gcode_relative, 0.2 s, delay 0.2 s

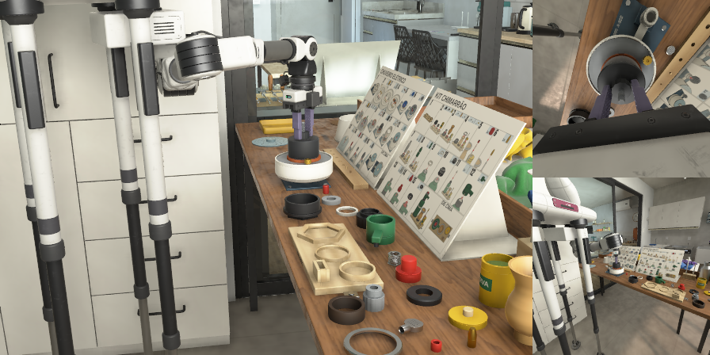R 516 -201 137, 0 0 -100, 93 37 0, 36. Base. Camera -273 -1662 527, 40 87 -29, 90 -43 -3

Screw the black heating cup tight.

G91 G1 X-0.2 Y-0.5 Z0.0 A0.0 B0.0 C23.1 S35.5
